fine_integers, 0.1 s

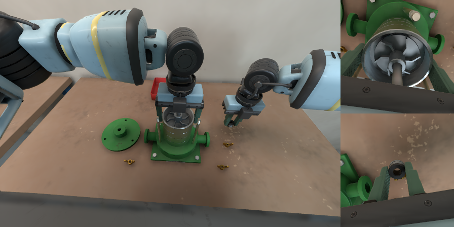R 494 -216 86, 0 0 -100, 0 -100 0, 27. L 439 -5 165, 0 0 -100, 0 -100 0, 102. Base. Camera 192 5 483, 64 4 -77, 6 -100 0
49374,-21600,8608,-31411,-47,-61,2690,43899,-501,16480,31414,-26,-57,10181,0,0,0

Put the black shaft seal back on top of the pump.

49376,-21593,8618,-31405,-25,-71,1283,43899,-501,16180,31411,1,-68,11000,-9,-7,-2
